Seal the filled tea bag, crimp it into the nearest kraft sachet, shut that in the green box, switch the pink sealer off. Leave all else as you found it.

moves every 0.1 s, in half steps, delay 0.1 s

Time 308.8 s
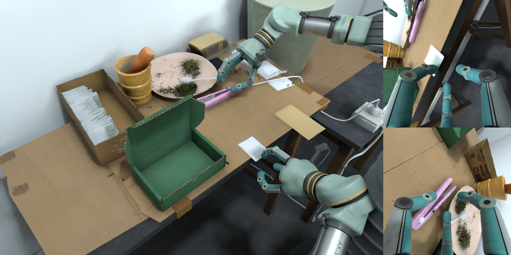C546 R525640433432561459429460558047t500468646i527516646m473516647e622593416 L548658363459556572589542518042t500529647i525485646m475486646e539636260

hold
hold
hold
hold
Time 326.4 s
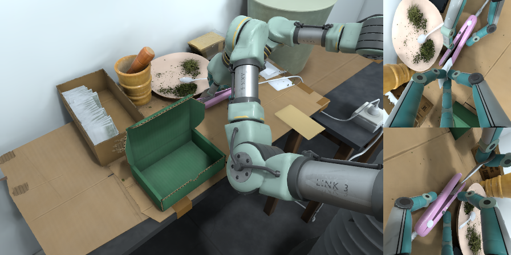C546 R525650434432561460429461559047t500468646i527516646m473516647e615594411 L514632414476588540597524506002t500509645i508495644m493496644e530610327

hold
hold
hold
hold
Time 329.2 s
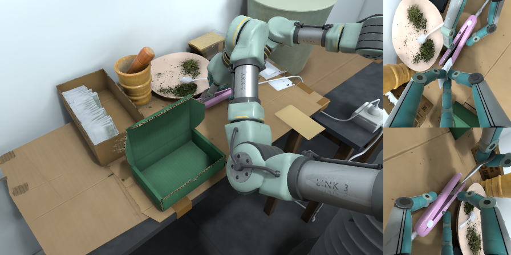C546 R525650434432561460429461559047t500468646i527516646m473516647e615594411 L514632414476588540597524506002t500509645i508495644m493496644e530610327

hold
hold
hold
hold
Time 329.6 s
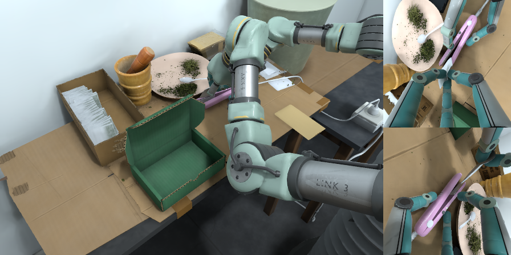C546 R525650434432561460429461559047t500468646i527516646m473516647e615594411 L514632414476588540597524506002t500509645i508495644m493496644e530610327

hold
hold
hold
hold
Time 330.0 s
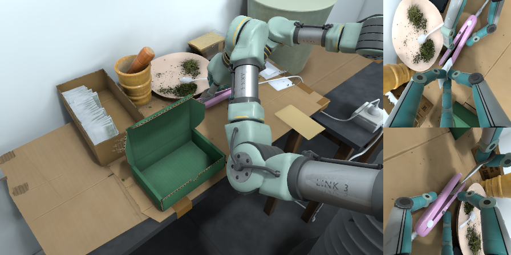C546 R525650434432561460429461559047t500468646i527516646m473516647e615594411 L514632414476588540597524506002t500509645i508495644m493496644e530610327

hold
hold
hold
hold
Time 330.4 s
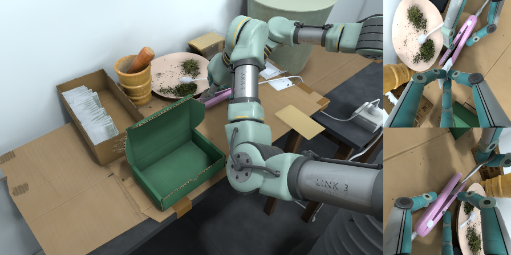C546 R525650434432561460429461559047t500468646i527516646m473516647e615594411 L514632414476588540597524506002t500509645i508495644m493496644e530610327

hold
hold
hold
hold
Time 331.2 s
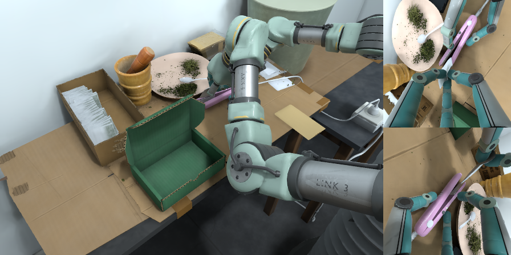C546 R525650434432561460429461559047t500468646i527516646m473516647e615594411 L514632414476588540597524506002t500509645i508495644m493496644e530610327

L497502510493496488500
L494504521488494478500
L492508527485492473500
L495512526485492475500
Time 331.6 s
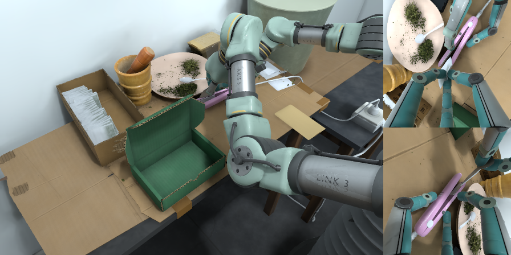C546 R525650433432561460429461559047t500468646i527516646m473516647e615594411 L513633416481591536598517507002t500509645i508495645m493496644e530608330

L495518517489494480500
L500522508493496488500
L500524500
L501522496
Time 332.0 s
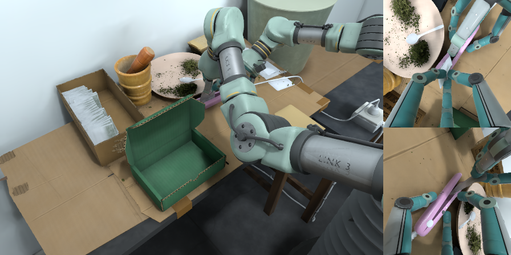C546 R525650434432561460429461559047t500468646i527516646m473516647e615594411 L512637420493596528599504511002t500509645i508495645m493496644e532601337

L501520496
L501512496
hold
hold
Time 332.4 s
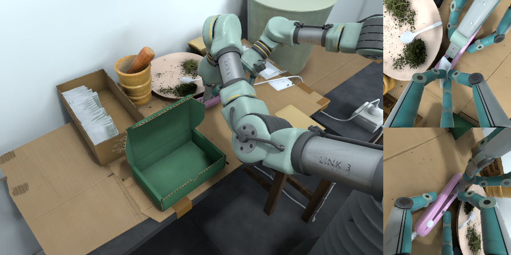C546 R525650434432561460429461559047t500468646i527516646m473516647e615594411 L512641420493596528599504511002t500509645i508495645m493496644e532602337

hold
hold
hold
L503496497
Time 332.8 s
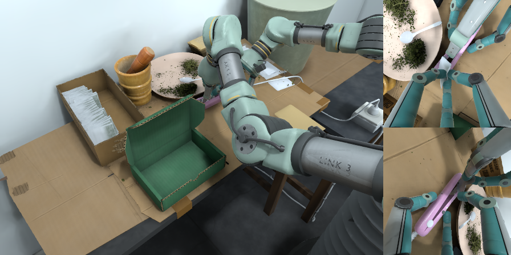C546 R525650434432561460429461559047t500468646i527516646m473516647e615594411 L512641420493596528599504511002t500509645i508495645m493496644e532602336

hold
hold
hold
hold
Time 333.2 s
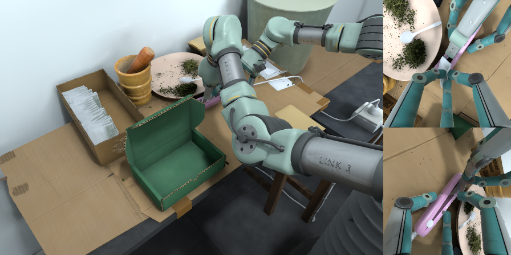C546 R525650434432561460429461559047t500468646i527516646m473516647e615594411 L512641420493596528599504511002t500509645i508495645m493496644e532602336

hold
hold
hold
hold
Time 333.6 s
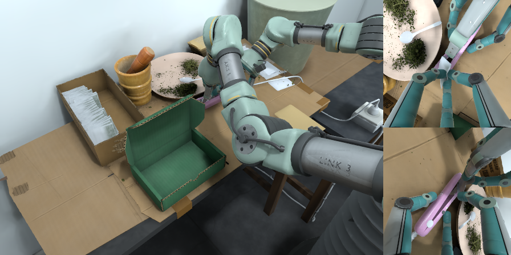C546 R525650434432561460429461559047t500468646i527516646m473516647e615594411 L513641420493596528599504511002t500509645i508495645m493496644e532602336

hold
hold
hold
hold
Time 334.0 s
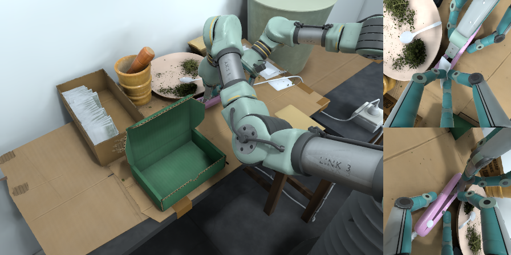C546 R525650434432561460429461559047t500468646i527516646m473516647e615594411 L513641420493596528599504511002t500509645i508495645m493496644e532602336

hold
hold
hold
hold
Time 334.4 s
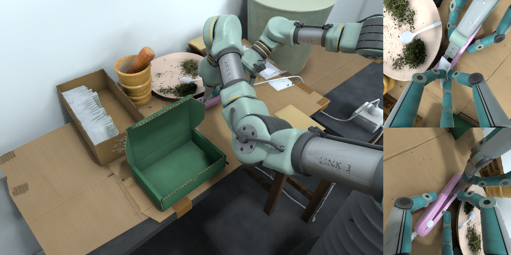C546 R525650434432561460429461559047t500468646i527516646m473516647e615594411 L513641420493596528599504511002t500509645i508495645m493496644e532602336

hold
hold
hold
hold
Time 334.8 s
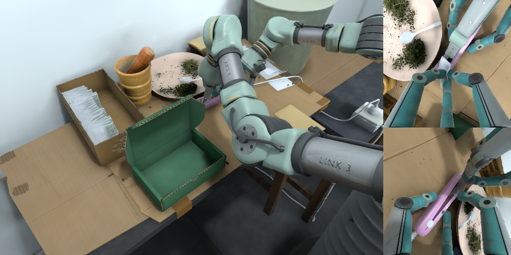C546 R525650434432561460429461559047t500468646i527516646m473516647e615594411 L513641420493596528599504511002t500509645i508495645m493496644e532602336

hold
hold
hold
hold
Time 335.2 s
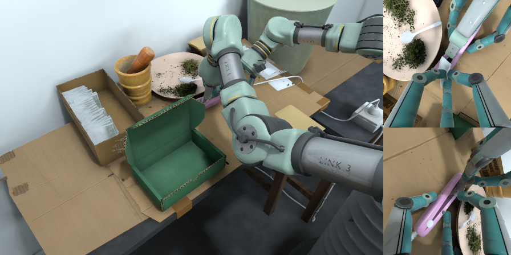C546 R525650434432561460429461559047t500468646i527516646m473516647e615594411 L513641420493596528599504511002t500509645i508495645m493496644e532602336

hold
hold
hold
hold
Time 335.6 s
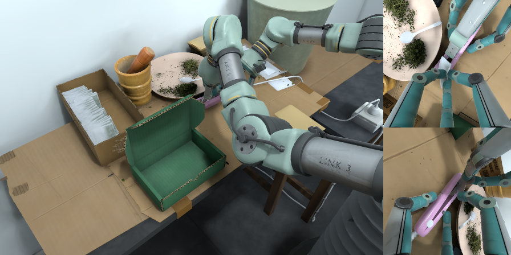C546 R525650434432561460429461559047t500468646i527516646m473516647e615594411 L513641420493596528599504511002t500509645i508495645m493496644e532602336

hold
hold
hold
hold
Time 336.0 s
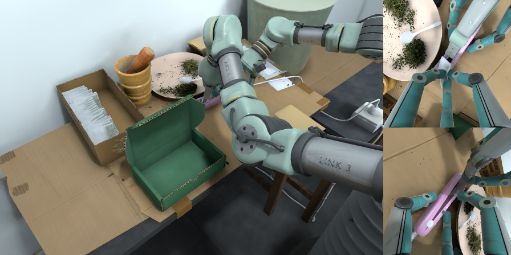C546 R525650434432561460429461559047t500468646i527516646m473516647e615594411 L513641420493596528599504511002t500509645i508495645m493496644e532602336

hold
hold
hold
hold
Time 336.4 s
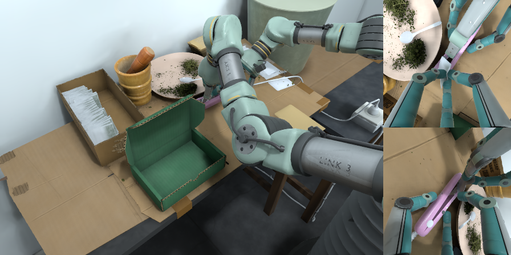C546 R525650434432561460429461559047t500468646i527516646m473516647e615594411 L513641420493596528599504511002t500509645i508495645m493496644e532602336

hold
hold
hold
hold
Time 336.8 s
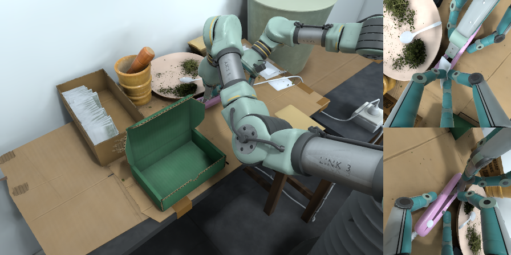C546 R525650434432561460429461559047t500468646i527516646m473516647e615594411 L513641420493596528599504511002t500509645i508495645m493496644e532602336

hold
hold
hold
hold
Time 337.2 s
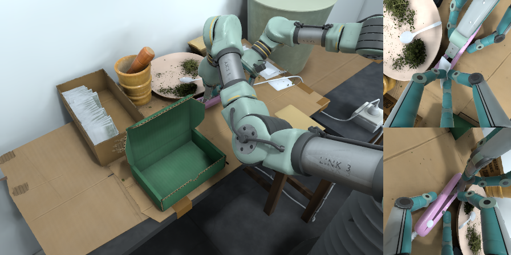C546 R525650434432561460429461559047t500468646i527516646m473516647e615594411 L513641420493596528599504511002t500509645i508495645m493496644e532602336

hold
hold
hold
hold
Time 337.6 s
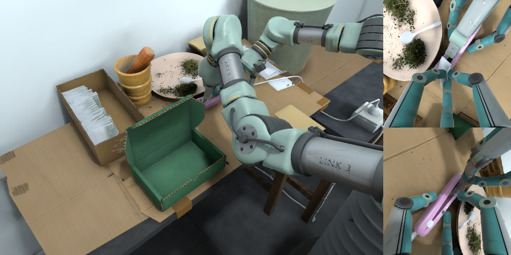C546 R525650434432561460429461559047t500468646i527516646m473516647e615594411 L513641420493596528599504511002t500509645i508495645m493496644e532602336

hold
hold
hold
hold
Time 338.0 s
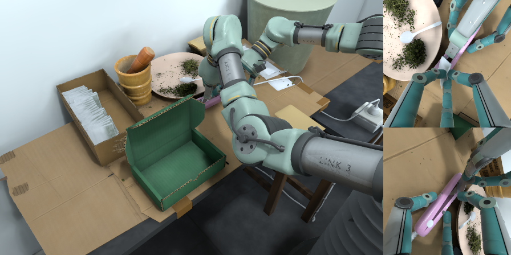C546 R525650434432561460429461559047t500468646i527516646m473516647e615594411 L513641420493596528599504511002t500509645i508495645m493496644e532602336

hold
hold
hold
hold
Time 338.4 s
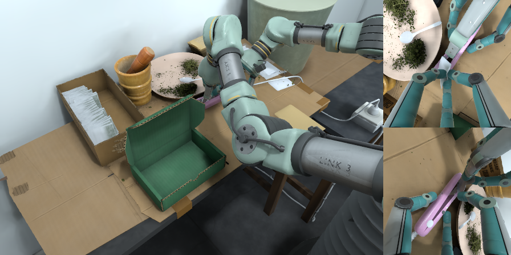C546 R525650434432561460429461559047t500468646i527516646m473516647e615594411 L513641420493596528599504511002t500509645i508495645m493496644e532602336

hold
hold
hold
hold
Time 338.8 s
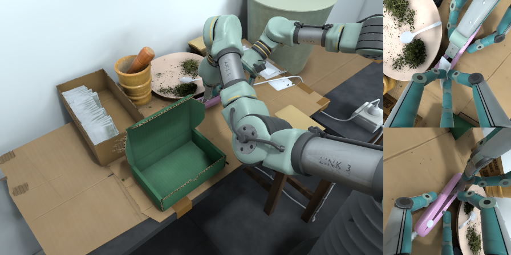C546 R525650434432561460429461559047t500468646i527516646m473516647e615594411 L513641420493596528599504511002t500509645i508495645m493496644e532602336

hold
hold
hold
hold
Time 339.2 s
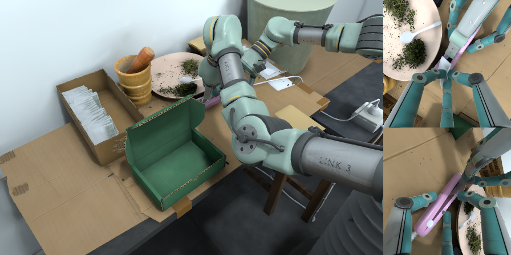C546 R525650434432561460429461559047t500468646i527516646m473516647e615594411 L513641420493596528599504511002t500509645i508495645m493496644e532602336

hold
hold
L503490497
L501482496
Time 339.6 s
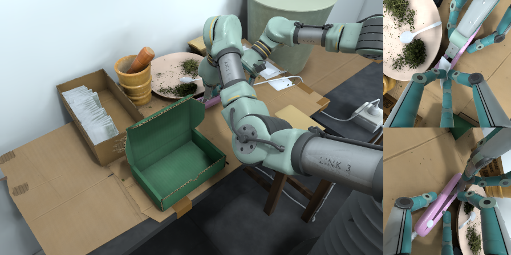C546 R525650434432561460429461559047t500468646i527516646m473516647e615594411 L513641420493596528599504511002t500509645i508495645m493496644e532602336

L501472496
L501468496
L503470497
L502474499
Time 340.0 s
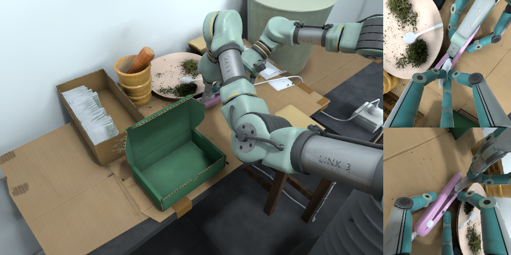C546 R525650434432561460429461559047t500468646i527516646m473516647e615594411 L512638420493596528599504511002t500509645i508495645m493496644e532601337

L502482499
hold
hold
hold
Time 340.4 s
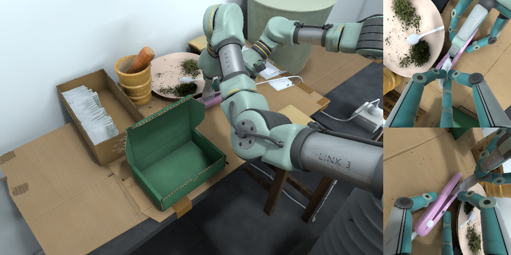C546 R525650434432561460429461559047t500468646i527516646m473516647e615594411 L513635420493596528599504511002t500509645i508495645m493496644e532600338

hold
hold
hold
hold
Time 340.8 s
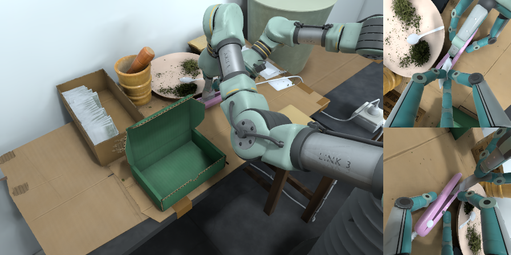C546 R525650434432561460429461559047t500468646i527516646m473516647e615594411 L513635420493596528599504511002t500509645i508495645m493496644e532600338

hold
hold
hold
hold
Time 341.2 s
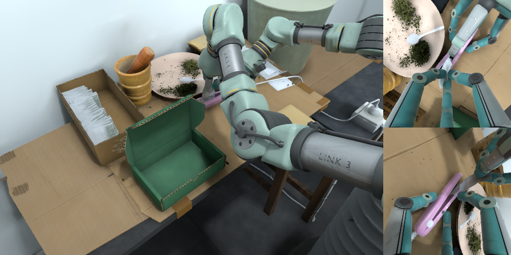C546 R525650434432561460429461559047t500468646i527516646m473516647e615594411 L513635420493596528599504511002t500509645i508495645m493496644e532600338

hold
hold
hold
hold
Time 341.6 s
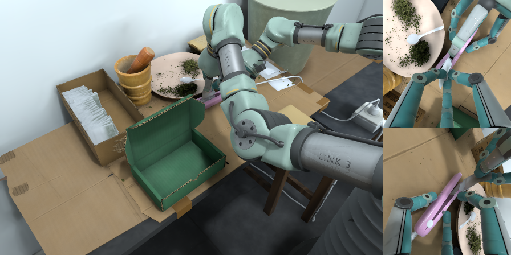C546 R525650434432561460429461559047t500468646i527516646m473516647e615594411 L513635420493596528599504511002t500509645i508495645m493496644e532600338

hold
hold
hold
hold
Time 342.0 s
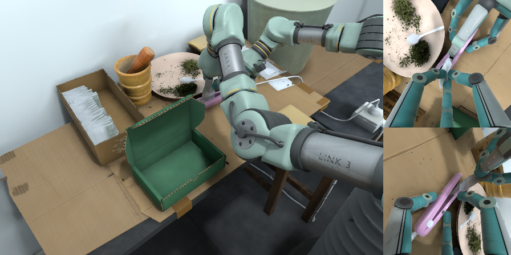C546 R525650434432561460429461559047t500468646i527516646m473516647e615594411 L513635420493596528599504511002t500509645i508495645m493496644e532600338

hold
hold
hold
hold
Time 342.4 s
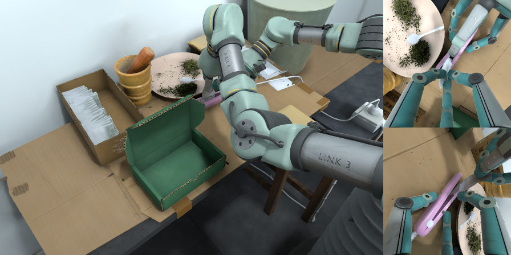C546 R525650434432561460429461559047t500468646i527516646m473516647e615594411 L513635420493596528599504511002t500509645i508495645m493496644e532600338

hold
hold
hold
hold
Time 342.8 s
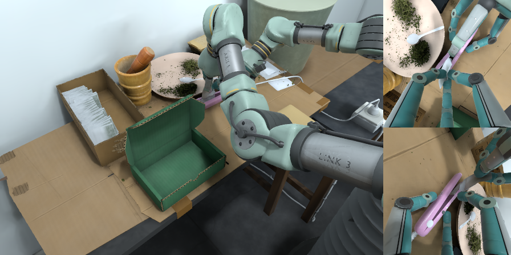C546 R525650434432561460429461559047t500468646i527516646m473516647e615594411 L513635420493596528599504511002t500509645i508495645m493496644e532600338

hold
hold
hold
hold
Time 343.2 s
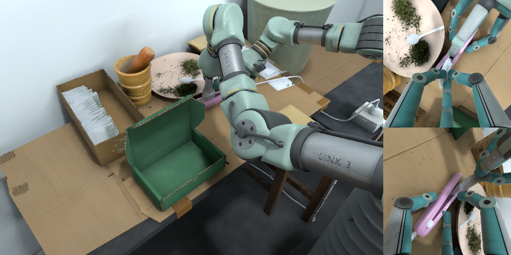C546 R525650434432561460429461559047t500468646i527516646m473516647e615594411 L513635420493596528599504511002t500509645i508495645m493496644e532600338

hold
hold
hold
hold
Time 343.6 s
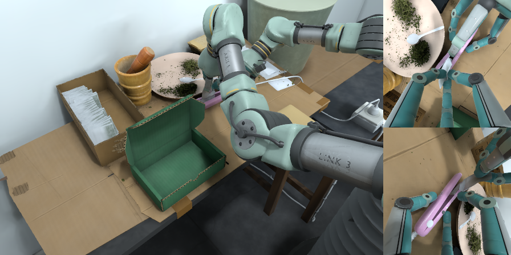C546 R525650434432561460429461559047t500468646i527516646m473516647e615594411 L513635420493596528599504511002t500509645i508495645m493496644e532600338

hold
hold
hold
hold
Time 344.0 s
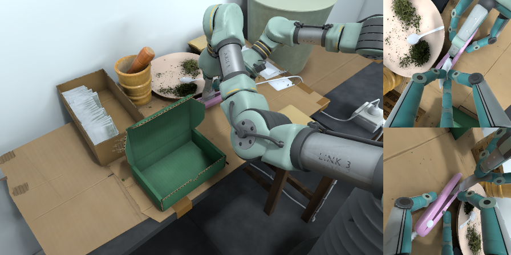C546 R525650434432561460429461559047t500468646i527516646m473516647e615594411 L513635420493596528599504511002t500509645i508495645m493496644e532600338

hold
hold
hold
hold
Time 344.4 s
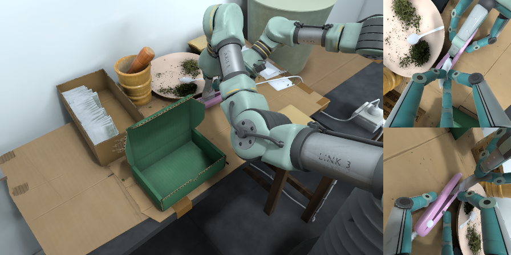C546 R525650434432561460429461559047t500468646i527516646m473516647e615594411 L513635420493596528599504511002t500509645i508495645m493496644e532600338

hold
hold
hold
hold
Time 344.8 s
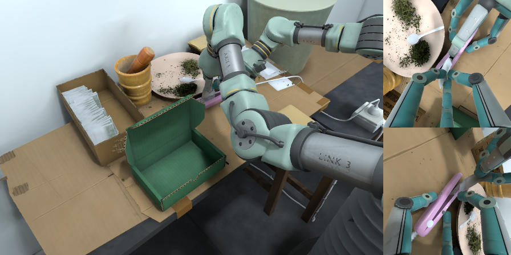C546 R525650434432561460429461559047t500468646i527516646m473516647e615594411 L513635420493596528599504511002t500509645i508495645m493496644e532600338

hold
hold
hold
hold
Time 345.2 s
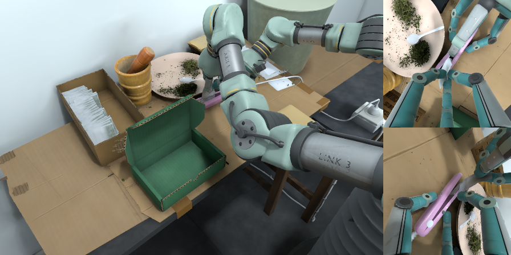C546 R525650434432561460429461559047t500468646i527516646m473516647e615594411 L513635420493596528599504511002t500509645i508495645m493496644e532600338

hold
hold
hold
hold
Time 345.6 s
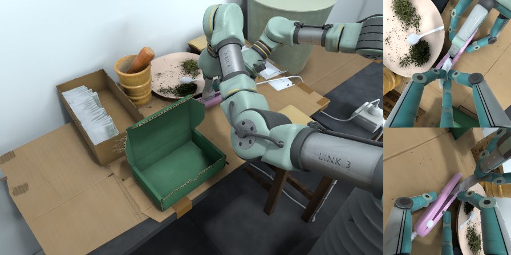C546 R525650434432561460429461559047t500468646i527516646m473516647e615594411 L513635420493596528599504511002t500509645i508495645m493496644e532600338

hold
hold
hold
hold
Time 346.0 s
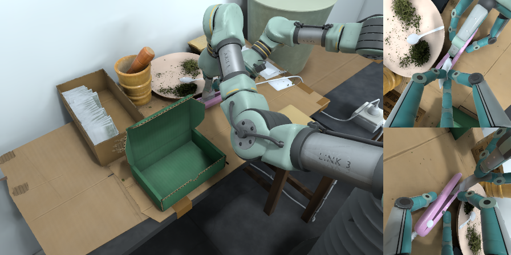C546 R525650434432561460429461559047t500468646i527516646m473516647e615594411 L513635420493596528599504511002t500509645i508495645m493496644e532600338

hold
hold
hold
hold
